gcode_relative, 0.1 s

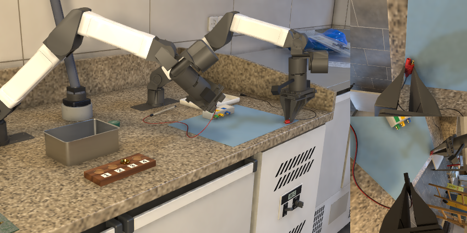R 433 172 101, 15 74 -65, 27 60 75, 8. L 516 469 15, 8 6 -100, -99 13 -7, 16. Camera 1181 -744 428, -67 68 -30, 71 70 2

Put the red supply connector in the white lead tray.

T1 G91 G1 X3.3 Y3.1 Z-1.2 A-0.1 B-1.6 C-0.8 S0.0
T2 G91 G1 X1.2 Y-1.6 Z0.5 A-0.5 B-0.3 C0.6 S5.9
